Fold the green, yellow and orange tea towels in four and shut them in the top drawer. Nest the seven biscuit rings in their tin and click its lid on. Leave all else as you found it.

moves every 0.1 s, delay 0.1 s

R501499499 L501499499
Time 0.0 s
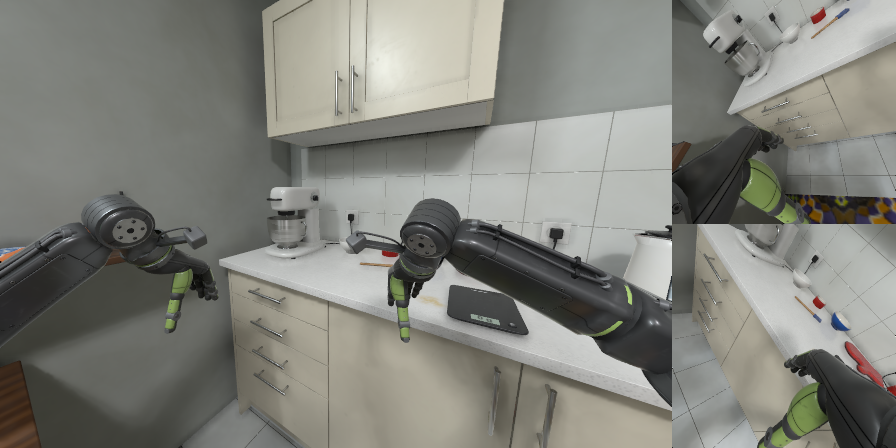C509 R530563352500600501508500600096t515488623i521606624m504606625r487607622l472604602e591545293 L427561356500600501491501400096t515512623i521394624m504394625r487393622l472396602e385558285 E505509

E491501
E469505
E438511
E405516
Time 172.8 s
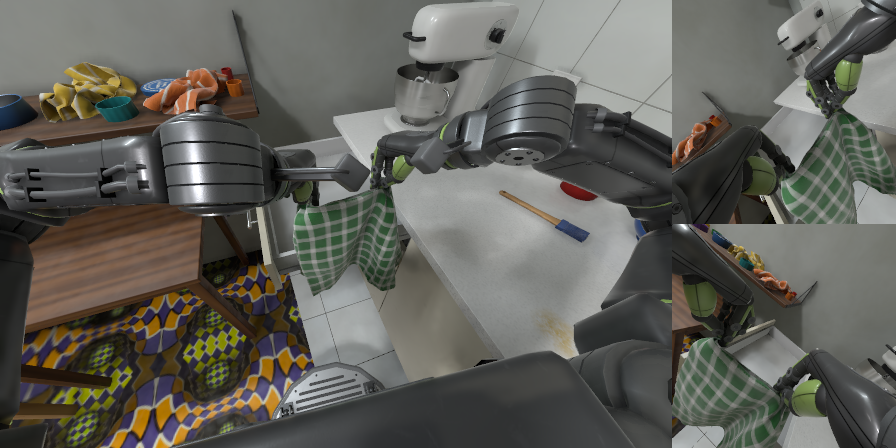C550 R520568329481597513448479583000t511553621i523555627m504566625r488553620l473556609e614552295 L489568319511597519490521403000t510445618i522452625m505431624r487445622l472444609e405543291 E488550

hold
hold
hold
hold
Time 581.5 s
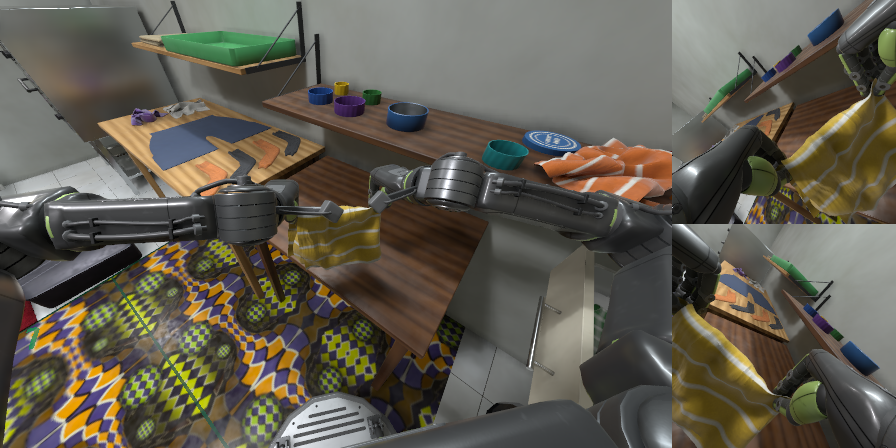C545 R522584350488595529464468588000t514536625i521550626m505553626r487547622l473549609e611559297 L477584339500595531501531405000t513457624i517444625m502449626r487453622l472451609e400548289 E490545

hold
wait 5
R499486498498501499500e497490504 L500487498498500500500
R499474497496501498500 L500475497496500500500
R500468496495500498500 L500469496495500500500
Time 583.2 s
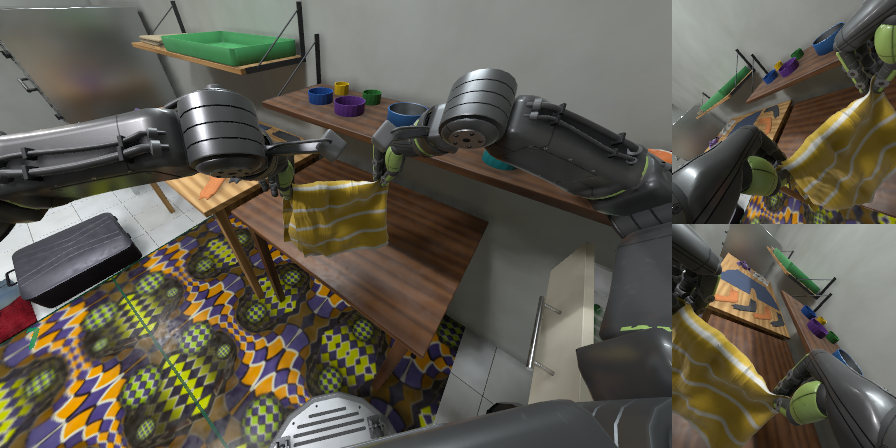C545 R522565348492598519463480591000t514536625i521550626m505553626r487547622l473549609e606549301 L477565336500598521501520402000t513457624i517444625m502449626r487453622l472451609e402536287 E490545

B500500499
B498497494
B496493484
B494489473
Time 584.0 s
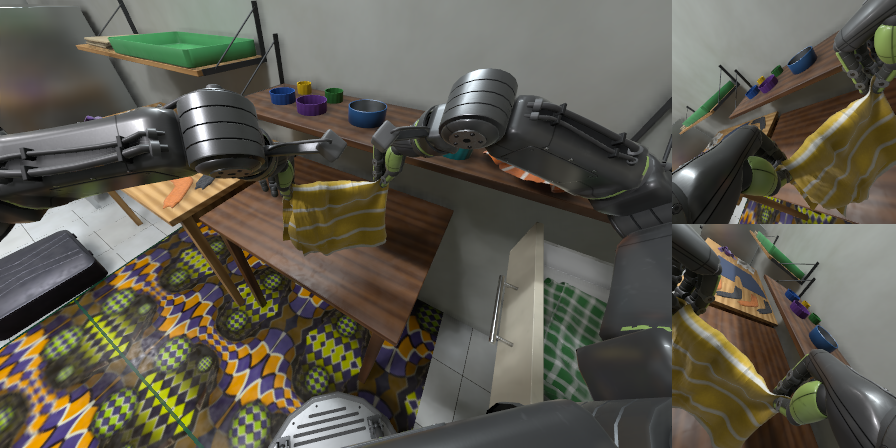C545 R522565347493598519463480591000t514536625i521550626m505553626r487547622l473549609e604549303 L477565336500598521501521402000t513457624i517444625m502449626r487453622l472451609e400535285 E490545

B482474434
B481471428
B480469424
B479469422
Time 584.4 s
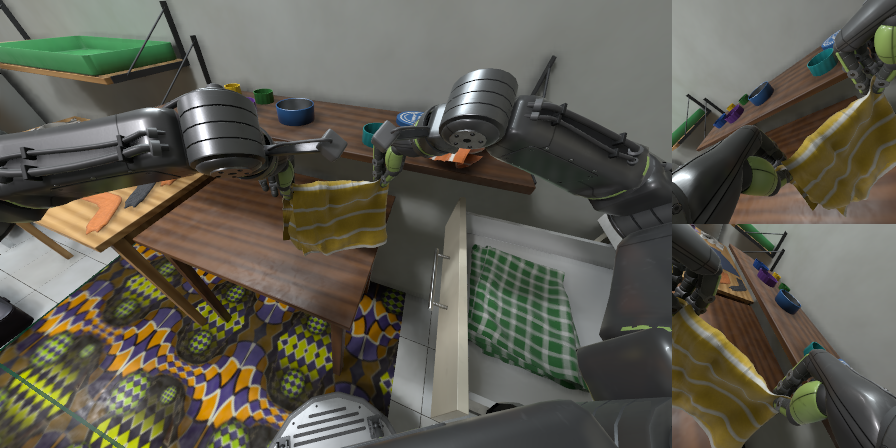C545 R522565348492598519463480591000t514536625i521550625m505553626r487547622l473549609e602549304 L477565336500598521501521402000t513457624i517444625m502449626r487453622l472451609e399535285 E490545

B478468419
B478468419
B478468421
B479469422
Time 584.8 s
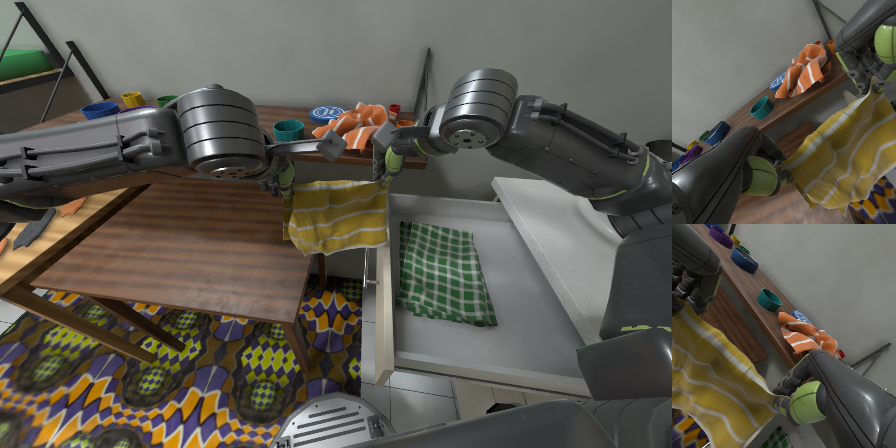C545 R522565347492598519463480591000t514536625i521550625m505553626r487547622l473549609e602549304 L477565336500598521501521402000t513457624i517444625m502449626r487453622l472451609e398535285 E490545

B480471426
B482473431
B483474437
B486477444
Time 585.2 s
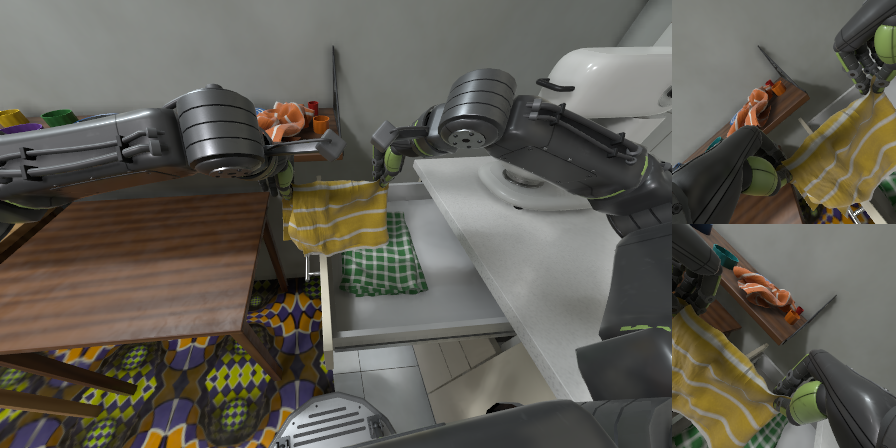C545 R522565348492598519463480591000t513537625i521550625m505553626r487547622l473549609e606549301 L477565336500598521501521402000t513457624i517444625m502449626r487453622l472451609e401535287 E490545

B488481452
B490484461
B492487470
B495492480
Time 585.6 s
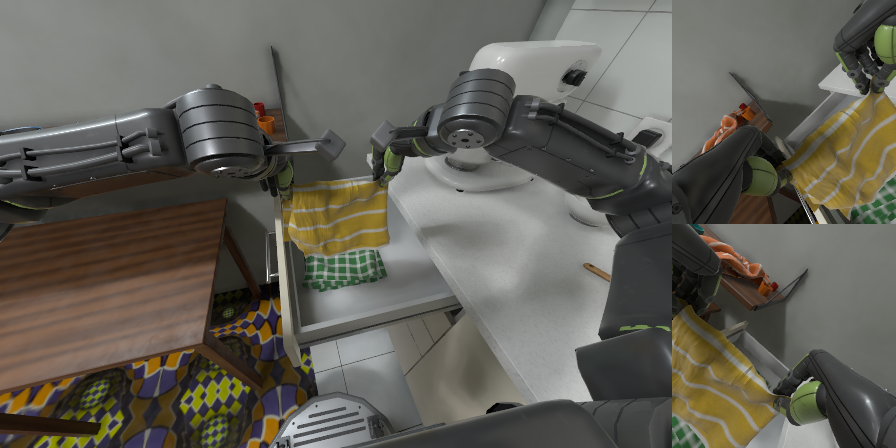C545 R522565348492598519463479591000t513537625i521550625m505553626r487547622l473549609e604549303 L477565336500598521501521402000t513457624i517444625m502449626r487453622l472451609e400536287 E490545

B497496489
hold
hold
hold
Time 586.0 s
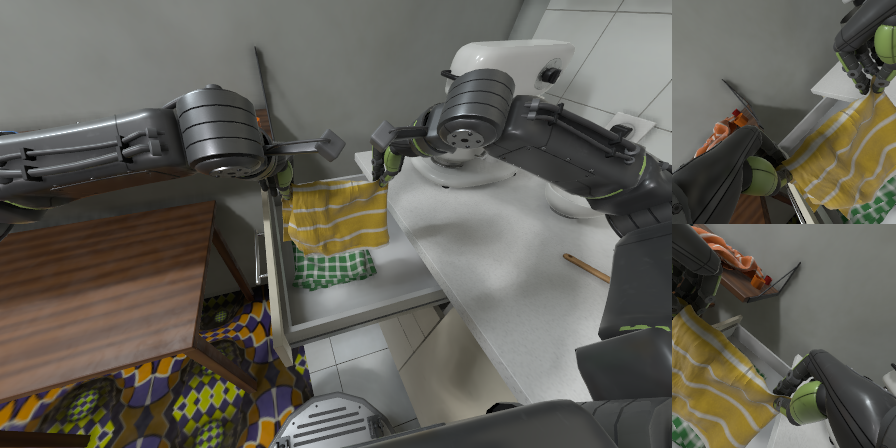C545 R522565348492598519463480591000t513537625i521550625m505553626r487547622l473549609e606549301 L477565336500598521501521402000t513457624i517444625m502449626r487453622l472451609e401536288 E490545

hold
hold
hold
hold
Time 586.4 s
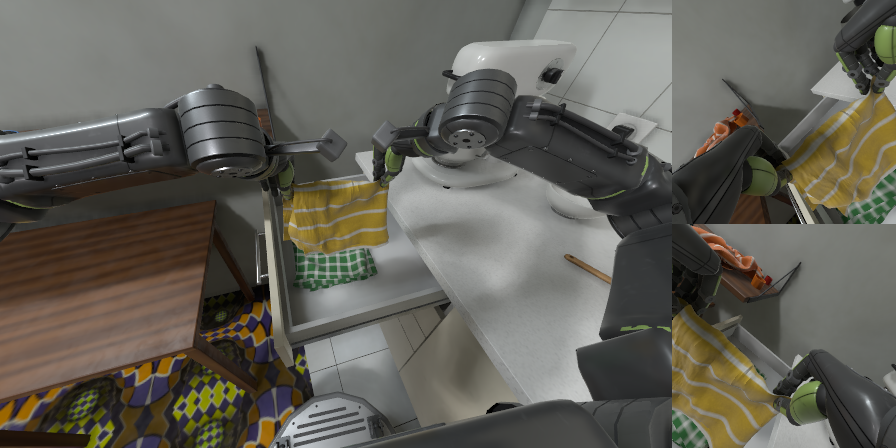C545 R522565348492598519463480591000t513537625i521550625m505553626r487547622l473549609e606549301 L477565336500598521501521402000t513457624i517444625m502449626r487453622l472451609e402535287 E490545

hold
hold
E498500
E494500
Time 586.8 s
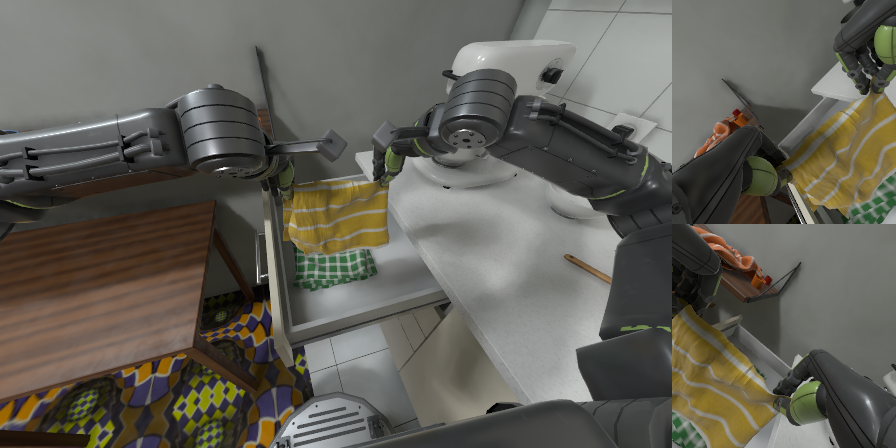C545 R522565348492598519463480591000t513537625i521550625m505553626r487547622l473549609e606549301 L477565336500598521501521402000t513457624i517444625m502449626r487453622l472451609e402535287 E490545

E491500
hold
hold
hold
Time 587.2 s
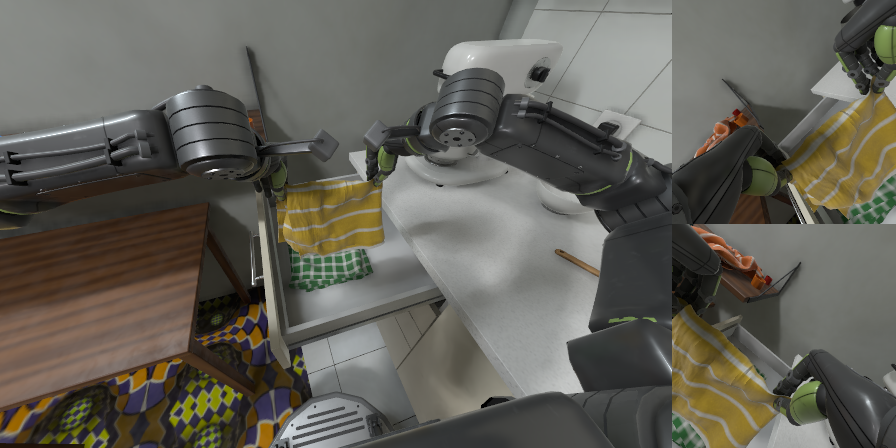C545 R519565348492598519461480590000t513537625i521550625m505553626r487547622l473549609e604549304 L474565335499598521504521402000t513457624i517444625m502449626r487453622l472451609e400535285 E488545

hold
hold
hold
hold
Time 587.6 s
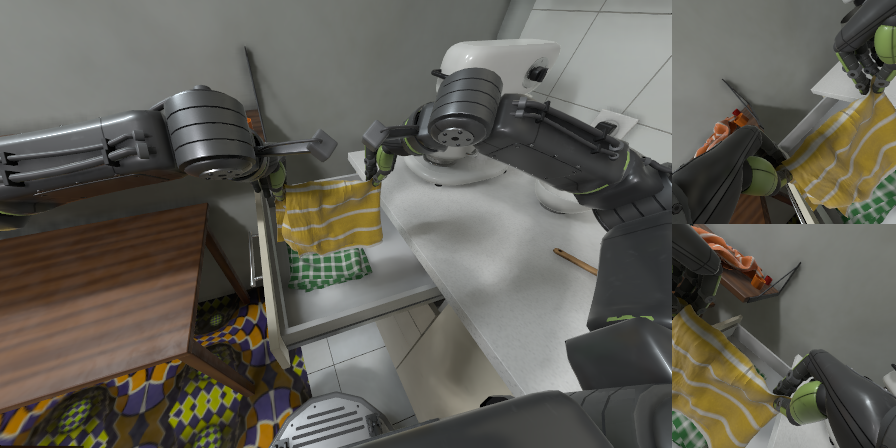C545 R518565348492598519460480590000t513537625i521550625m505553626r487547622l473549609e604549305 L474565335499598521505521402000t513457624i517444625m502449626r487453622l472451609e400535284 E488545

hold
hold
R500502500499500499500 L500502500498500500500
R500506502497500498500 L500506502496500500500
R500511505494500498500 L500510504495500500500
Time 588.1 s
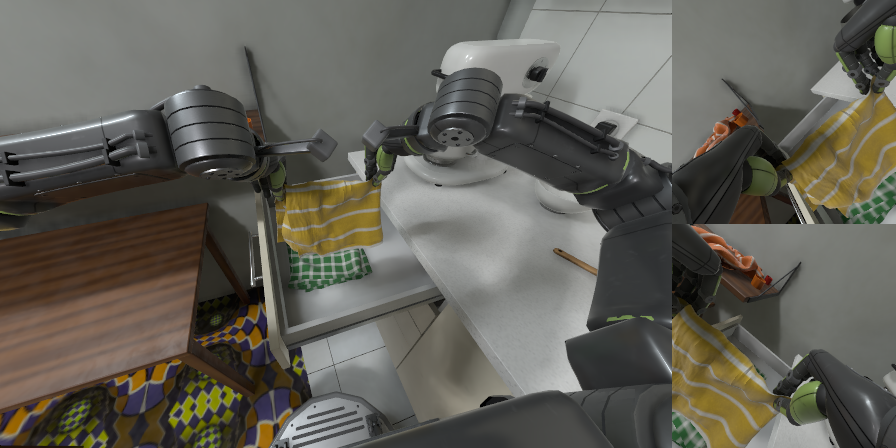C545 R518566349492598518460480590000t513537625i521550625m505553626r487547622l473549609e604549305 L474566336499598520505520402000t513457624i517444625m502449626r487453622l472451609e400536285 E488545

R499513506493500497500 L500513506493500499500
R500515507493500497500 L500516507492500499500
R500516507492500496500 L501517507491501499500
R500517507492500496500 L501516507491501500500
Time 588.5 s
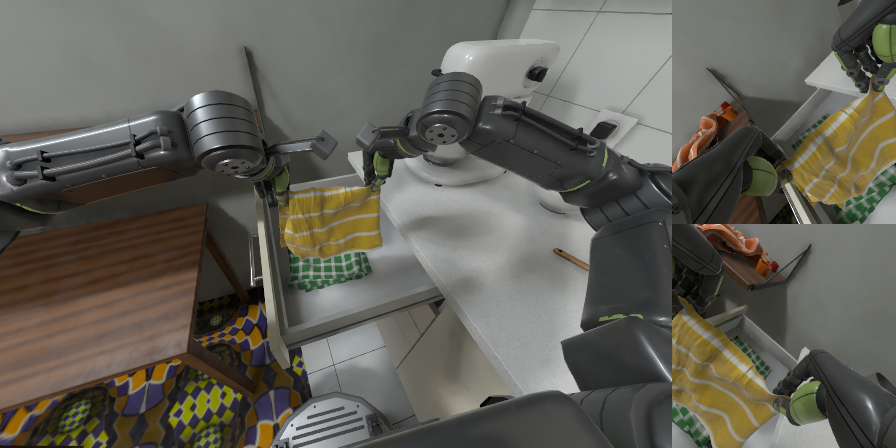C545 R519572351496600509460491591000t513537625i521550625m505553626r487547622l473549609e602550306 L474572338500600509505509401000t513457624i517444625m502448627r487453622l472451609e402539286 E488545

R500517507492500496500 L500517507491500500500
R500517507492500496500 L500517507491500500500
R500517508492500496500 L500517508491500499500
R499518510492501497500 L500518510492500499500
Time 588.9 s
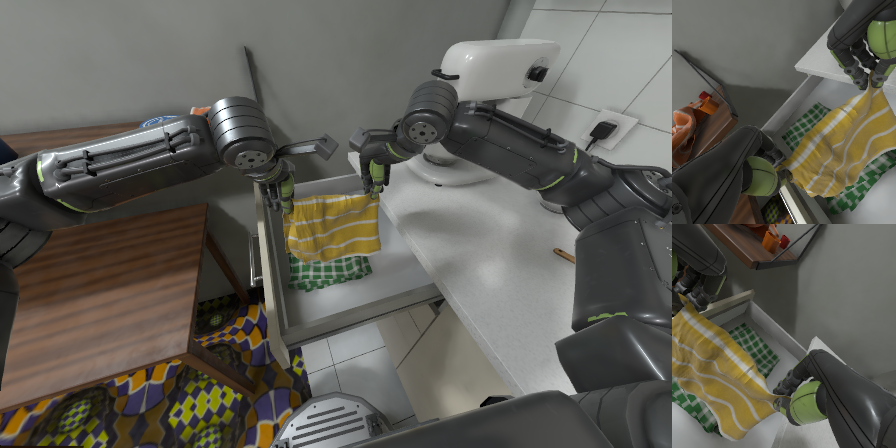C545 R519580354502600496459505591000t513537625i521550625m505553626r487547622l473549609e598552309 L475580341500600495504495400000t513457624i517444625m502448627r487453622l472451609e405543289 E488545

R498520511493501497500 L499520512493500499500
R497520514496500498500 L497519514496500500500
R496518516 L495519515498500500500e506507504
R495518516 L494518516500500500500
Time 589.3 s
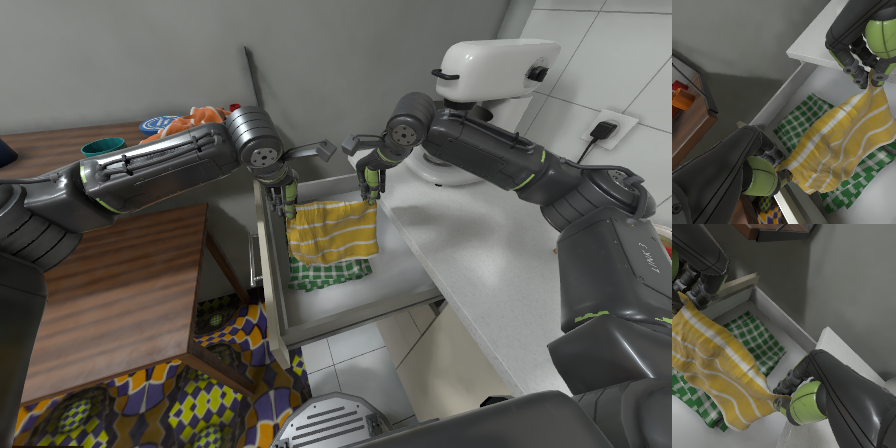C545 R519588360506599486460516591000t513537625i521550625m505553626r487547622l473549609e593555312 L474588346501599485504485401000t513457624i517444625m502448627r487453622l472451609e408547291 E488545

R494517516e491505505 L494517517502500500500
R494516517502500500500 L494517517503500500500
R494515518504500501500 L493516517503500500500
R494516517504500502500 L493516517504500500500
